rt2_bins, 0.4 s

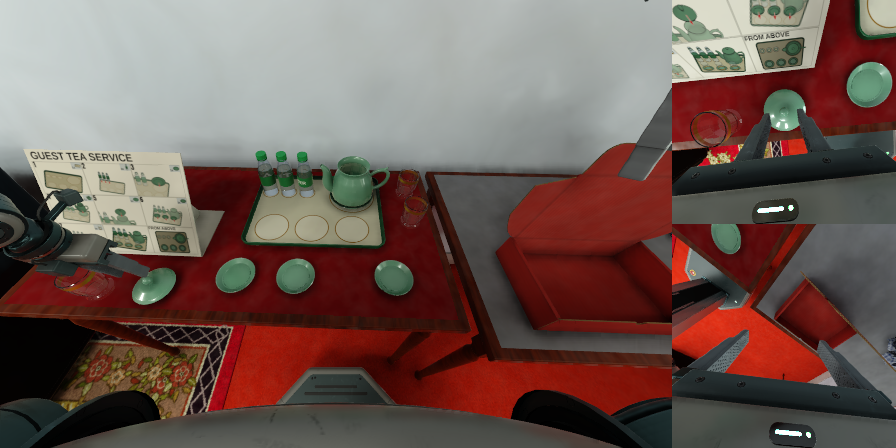R 413 -462 407, -24 -14 -96, 50 -87 0, 128. L 389 496 103, 21 0 -98, 0 -100 0, 50. Base. Head 0 50. Camera 130 0 590, 64 0 -77, 0 -100 0

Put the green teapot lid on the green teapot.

0 127 127 128 128 128 128 0 130 126 127 128 128 128 157 128 128 128 128 128
